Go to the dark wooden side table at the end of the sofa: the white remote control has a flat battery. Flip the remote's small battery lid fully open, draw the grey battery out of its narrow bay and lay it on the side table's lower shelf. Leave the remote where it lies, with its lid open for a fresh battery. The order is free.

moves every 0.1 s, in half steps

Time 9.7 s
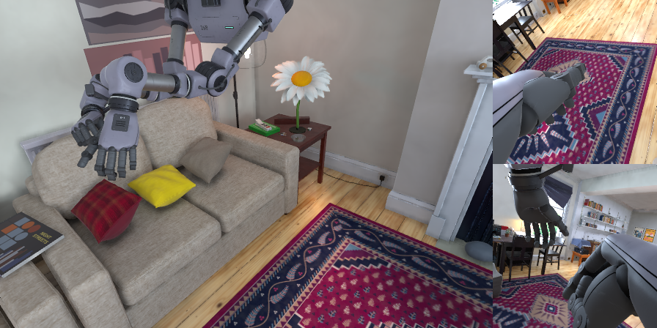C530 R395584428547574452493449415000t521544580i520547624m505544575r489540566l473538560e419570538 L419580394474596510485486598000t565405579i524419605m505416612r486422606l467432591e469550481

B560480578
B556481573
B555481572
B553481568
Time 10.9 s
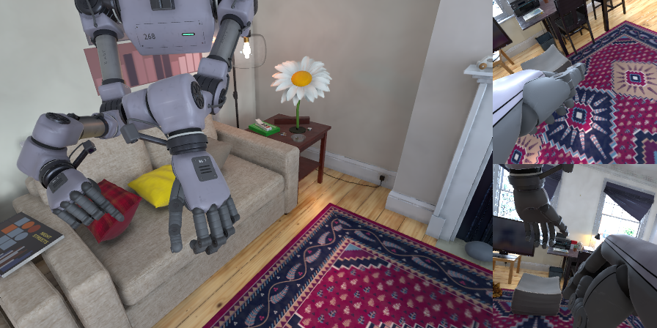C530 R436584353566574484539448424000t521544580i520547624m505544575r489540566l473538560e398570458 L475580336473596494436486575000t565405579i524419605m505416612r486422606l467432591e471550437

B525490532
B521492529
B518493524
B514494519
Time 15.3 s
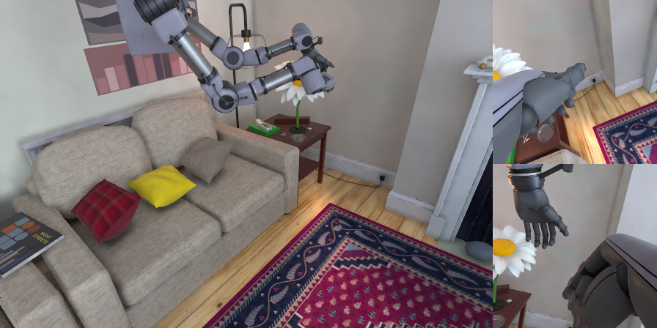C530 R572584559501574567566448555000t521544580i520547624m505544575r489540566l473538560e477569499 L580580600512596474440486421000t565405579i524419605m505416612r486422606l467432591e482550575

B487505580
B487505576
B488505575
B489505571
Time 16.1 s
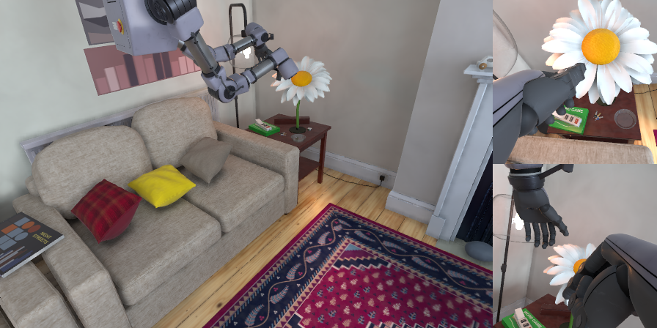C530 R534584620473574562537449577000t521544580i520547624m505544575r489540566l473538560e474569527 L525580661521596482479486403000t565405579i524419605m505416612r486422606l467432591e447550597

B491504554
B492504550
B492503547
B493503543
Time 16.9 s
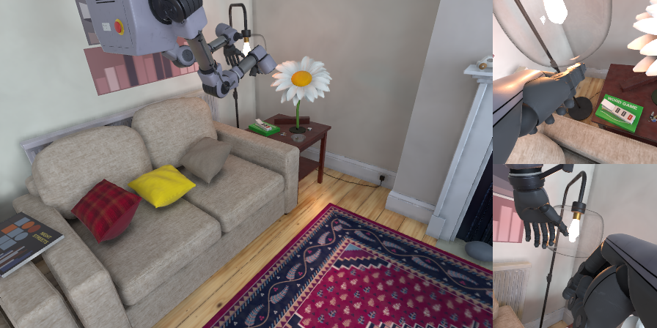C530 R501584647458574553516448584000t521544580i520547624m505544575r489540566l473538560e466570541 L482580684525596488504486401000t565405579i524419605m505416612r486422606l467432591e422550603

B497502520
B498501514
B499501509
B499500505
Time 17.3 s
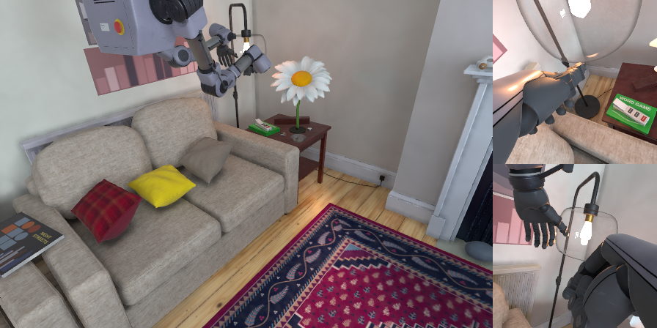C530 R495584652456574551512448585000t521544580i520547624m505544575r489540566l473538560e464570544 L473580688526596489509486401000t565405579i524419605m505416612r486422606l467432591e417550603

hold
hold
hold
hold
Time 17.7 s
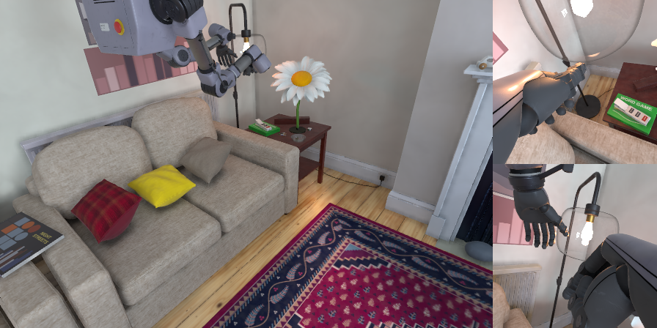C530 R494584652456574551512448585000t521544580i520547624m505544575r489540566l473538560e464570544 L473580688526596489509486401000t565405579i524419605m505416612r486422606l467432591e417550603

hold
R500502500 L500502500
R500506500e500506500 L500506500e500506500
R500514500e500514500 L500514500e500514500
R500520500e500522500 L500520500e500522500
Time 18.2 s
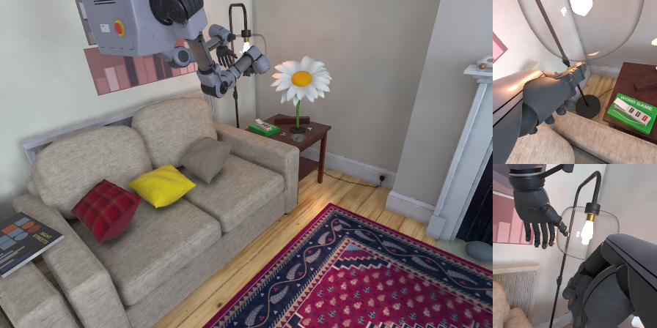C530 R494586652456574551512448585000t521544580i520547624m505544575r489540566l473538560e464571544 L473582688526596489509486401000t565405579i524419605m505416612r486422606l467432591e417552603

R500526500e500528500 L500526500e500528500
R500532500e500534500 L500532500e500534500
R500538500e500538500 L500538500e500538500
R500544500e500542500 L500544500e500542500
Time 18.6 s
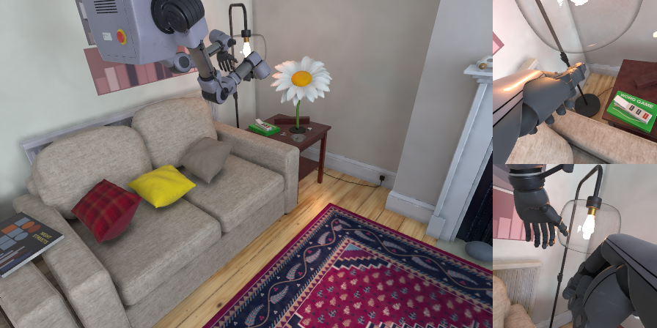C530 R494593652456574551512448585000t521544580i520547624m505544575r489540566l473538560e464578544 L473589688526596489509486401000t565405579i524419605m505416612r486422606l467432591e417559603

R500548500e500542498 L500548500e498544499
R500552500e500542498 L500552500e498544499
R500546500e500542498 L500548500e498544499
R500542500e500542500 L500542500e500542500
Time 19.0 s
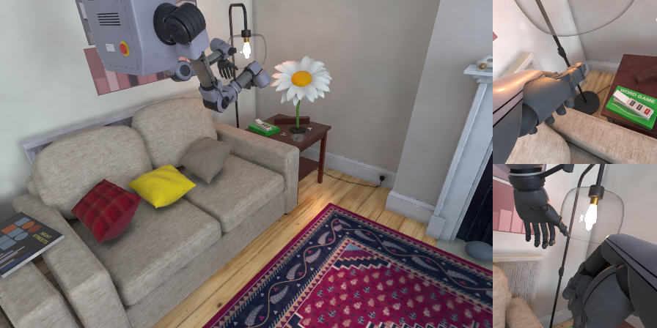C530 R494603652456574551512448585000t521544580i520547624m505544575r489540566l473538560e465587544 L473599688526596489509486401000t565405579i524419605m505416612r486422606l467432591e417568603

R500542500e500544500 L500540500e500544500
R500542500e500544500 L500540500e500542500
R500542500e500542500 L500542500e500542500
R500542500e500542500 L500544500e500542500
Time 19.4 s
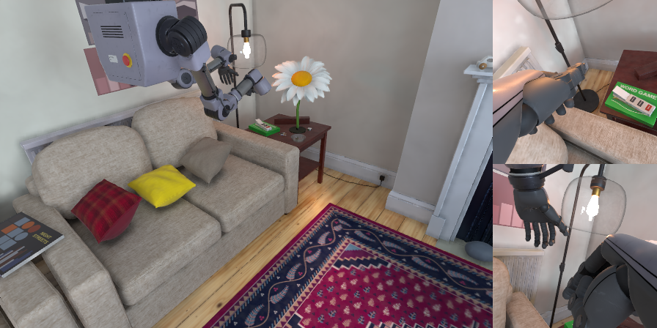C530 R494612652456574551512448585000t521544580i520547624m505544575r489540566l473538560e465596544 L473608688526596489509486401000t565405579i524419605m505416612r486422606l467432591e417577603

R500544500e500542500 L500546500e500544500
R500540500e500542500 L500540500e500542500
R500542500e500542500 L500542500e500542500
R500540500e500542500 L500540500e500542500
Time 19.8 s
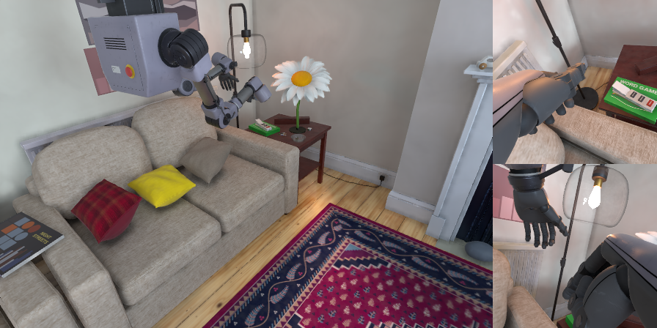C530 R494622652456574551512448585000t521544580i520547624m505544575r489540566l473538560e465605544 L473618688526596489509486401000t565405579i524419605m505416612r486422606l467432591e417586603

R500540500e500542500 L500540500e500542500
R500542500e500542500 L500542500e500542500
R500542500e500542500 L500542500e500542500
R500542500e500542500 L500542500e500542500
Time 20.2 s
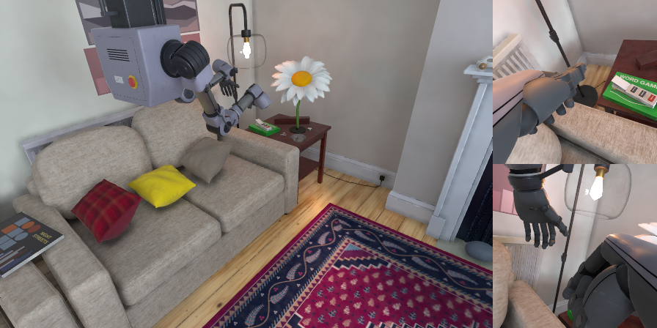C530 R494631652456574551512448585000t521544580i520547624m505544575r489540566l473538560e465614544 L473627688526596489509486401000t565405579i524419605m505416612r486422606l467432591e417596603

R500540500e500542500 L500540500e500542500
R500544500e500542500 L500544500e500544500
R500542500e500542500 L500542500e500542500
R500542500e500542500 L500542500e500542500
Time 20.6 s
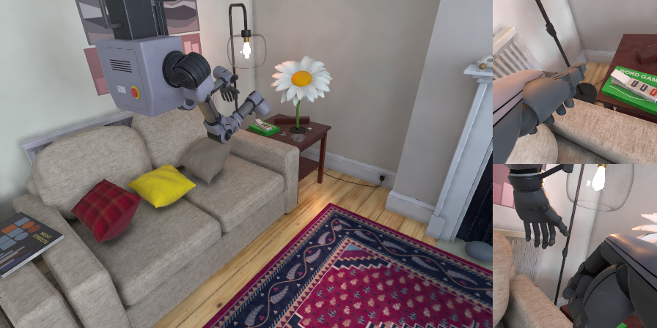C530 R494640652456574551512448585000t521544580i520547624m505544575r489540566l473538560e465624544 L473636688526596489509486401000t565405579i524419605m505416612r486422606l467432591e417605603

R500542500e500542500 L500542500e500542500
R500542500e500544500 L500542500e500544500
R500542500e500542500 L500542500e500542500
R500542500e500542500 L500542500e500542500
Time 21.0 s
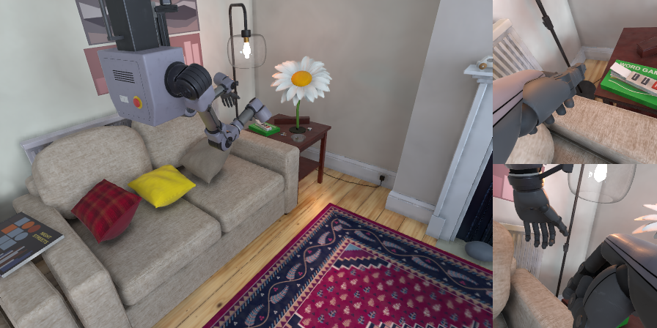C530 R494649652456574551512448585000t521544580i520547624m505544575r489540566l473538560e465633544 L473645688526596489509486401000t565405579i524419605m505416612r486422606l467432591e417614603

R500542500e500542500 L500542500e500542500
R500542500e500542500 L500542500e500542500
R500542500e500542500 L500542500e500542500
R500544500e500542500 L500544500e500542500
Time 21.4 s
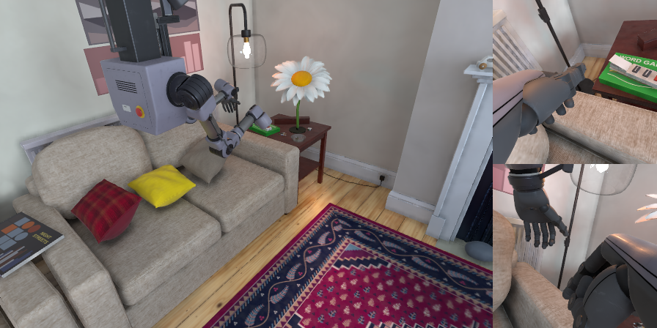C530 R494658652456574551512448585000t521544580i520547624m505544575r489540566l473538560e465642544 L473654688526596489509486401000t565405579i524419605m505416612r486422606l467432591e417623603

R500540500e500540500 L500540500e500540500
R500540500e500540500 L500540500e500540500
R500538500e498542500 L500538500e500540500
R500538500e498540500 L500538500e500540500
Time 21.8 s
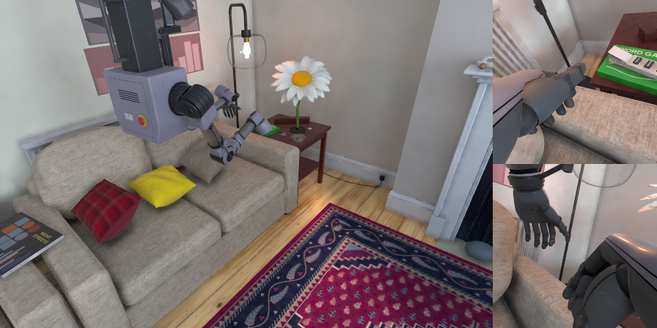C530 R494667652456574551512448585000t521544580i520547624m505544575r489540566l473538560e465650544 L472663688526596489509486401000t565405579i524419605m505416612r486422606l467432591e417632603

R500542500e500542500 L500542500e500542500
R500542500e500542500 L500542500e500542500
R500542500e500542500 L500542500e500542500
R500540500e500542500 L500540500e500542500
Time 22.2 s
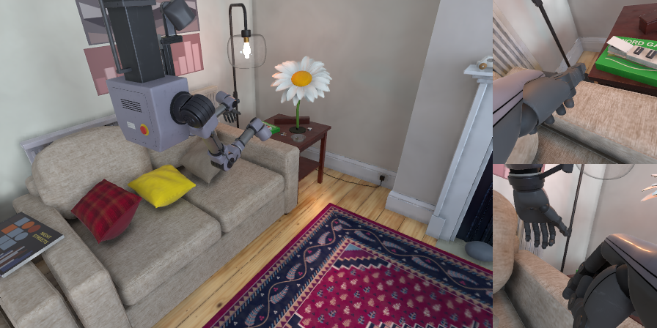C530 R494676652456574551512448585000t521544580i520547624m505544575r489540566l473538560e465659544 L473672688526596489509486401000t565405579i524419605m505416612r486422606l467432591e417641603

R500536500e498542500 L500536500e502540500
R500532500e499540502 L500532500e502540501
R500526500e499534502 L500526500e502532501
R500518500e500522500 L500518500e502522500
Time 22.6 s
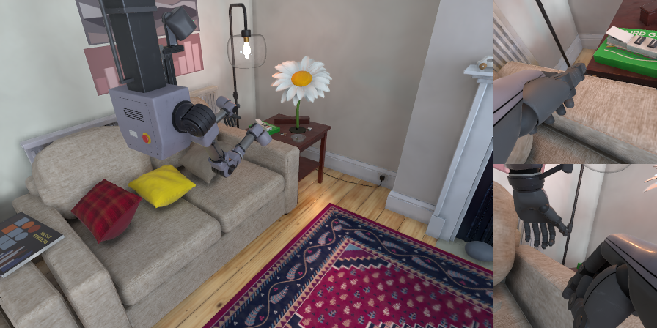C530 R494683652456574551512448585000t521544580i520547624m505544575r489540566l473538560e464668544 L472679688526596489509486401000t565405579i524419605m505416612r486422606l467432591e417649603

R500512500e500512500 L502512500e500512500
hold
R500504500 L500502500
hold
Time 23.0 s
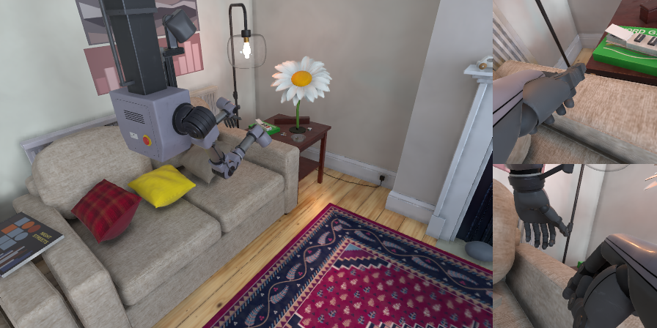C530 R494684652456574551512448585000t521544580i520547624m505544575r489540566l473538560e464669544 L473680688526596489509486401000t565405579i524419605m505416612r486422606l467432591e417650603

hold
hold
B502500500
B511499501
B524498502
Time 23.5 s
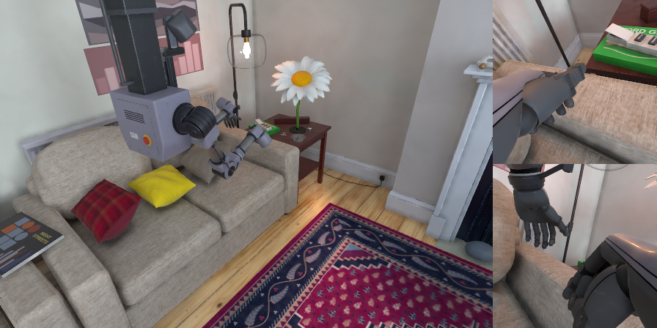C530 R494685652456574551512449585000t521544580i520547624m505544575r489540566l473538560e465669545 L473681688525596489509486401000t565405579i524419605m505416612r486422606l467432591e418650605

B537498503
B547498503
B556497504
B562496504
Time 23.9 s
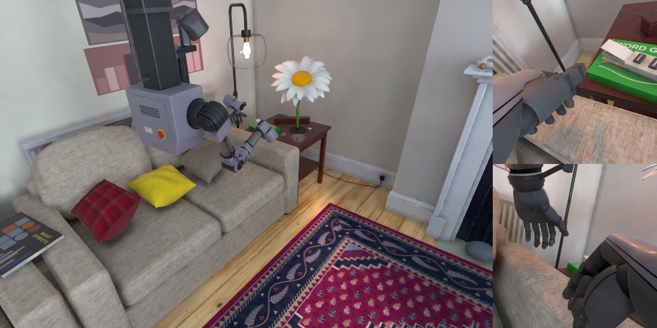C530 R506684668455574551511448585000t521544580i520547624m505544575r489540566l473538560e477669561 L484680704526596489510486401000t565405579i524419605m505416612r486422606l467432591e430650620

B563496505
B563496505
B560496504
B553497504
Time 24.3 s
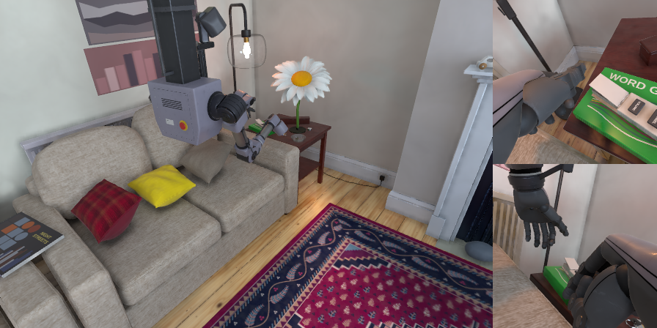C530 R521684691455574550510448585000t521544580i520547624m505544575r489540566l473538560e494669582 L499680727526596490511486402000t565405579i524419605m505416612r486422606l467432591e445650641

B544498503
B532498502
B520499501
hold
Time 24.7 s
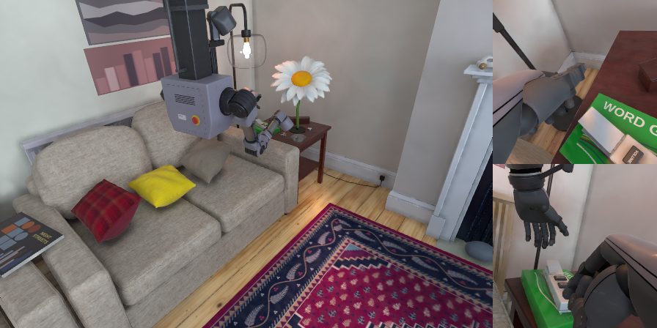C530 R530684704454574550509448585000t521544580i520547624m505544575r489540566l473538560e503669595 L507680740526596490512486402000t565405579i524419605m505416612r486422606l467432591e454650653

hold
hold
hold
hold
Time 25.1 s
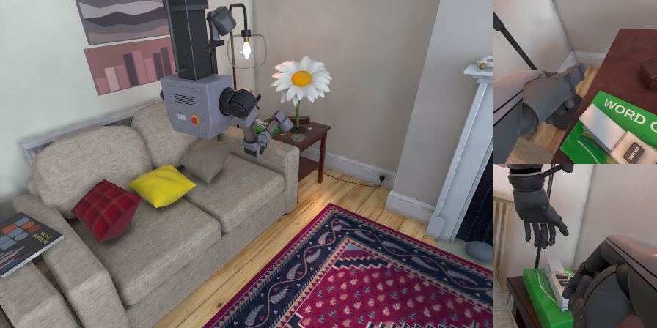C530 R529684703454574550509449585000t521544580i520547624m505544575r489540566l473538560e503670595 L506680739526596490512486402000t565405579i524419605m505416612r486422606l467432591e454650653

hold
hold
hold
hold
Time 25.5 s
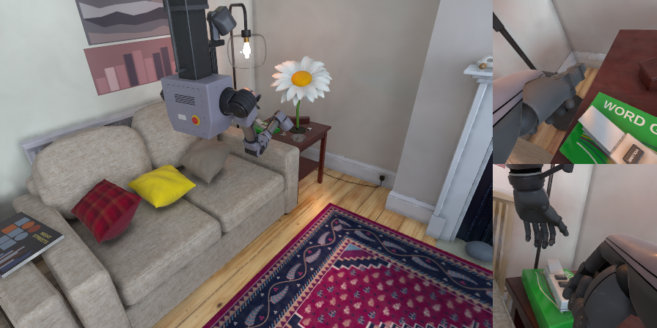C530 R529684703454574550509448585000t521544580i520547624m505544575r489540566l473538560e503669595 L507680739526596490512486402000t565405579i524419605m505416612r486422606l467432591e454650653

hold
R494502516 L511508510
R487506530 L519518520
R485506539 L523522525
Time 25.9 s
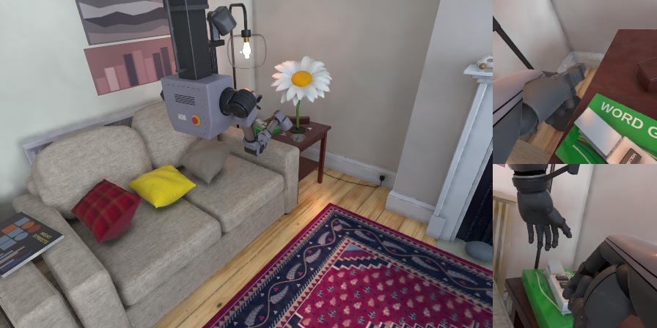C530 R528685706454574549509449585000t521544580i520547624m505544575r489540566l473538560e502668597 L509682741526596490512486402000t565405579i524419605m505416612r486422606l467432591e455648655

R485504541500498500500 L523520525500498500500
R486506536 L521520518
R488508534 L517520512
R490508525 L512520505
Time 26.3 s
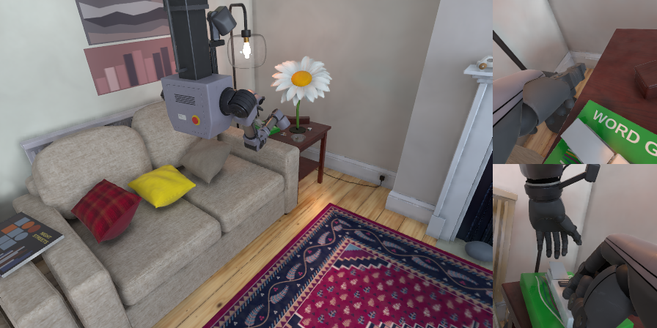C530 R525686715453574549508449585000t521544580i520547624m505544575r489540566l473538560e503664603 L513686745526596490513486402000t565405579i524419605m505416612r486422606l467432591e456643659

R492510516 L509520502
R496512509 L506518499
R499514504 L505516497
L503512497
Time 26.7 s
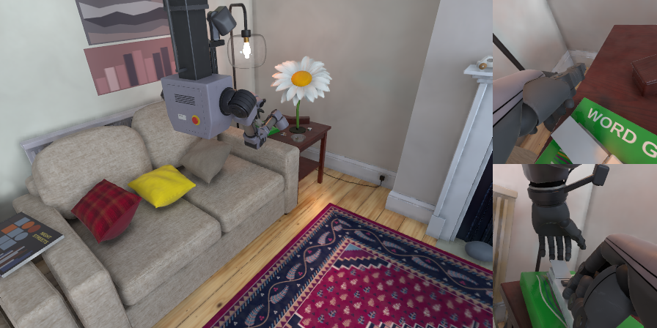C530 R524689717453574549508449585000t521544580i520547624m505544575r489540566l473538560e503663605 L515690745526596490513486402000t565405579i524419605m505416612r486422606l467432591e456642660

L502504500
hold
hold
R502502500 L503498495
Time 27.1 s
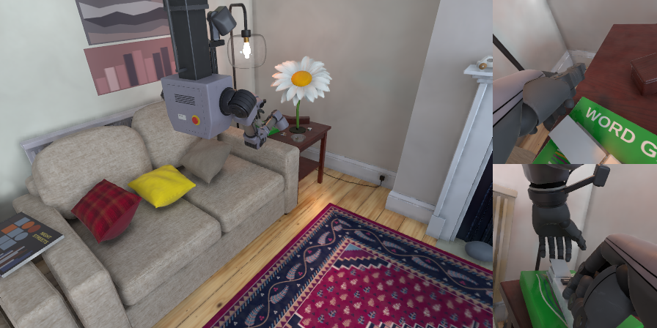C530 R524689717454574549508448585000t521544580i520547624m505544575r489540566l473538560e503663605 L515691745526596490513486402000t565405579i524419605m505416612r486422606l467432591e457642660

R501504498 L504496491
R501506496 L505496488
R499510496 L505496488
R499512496i500503501 L507494486502500500500
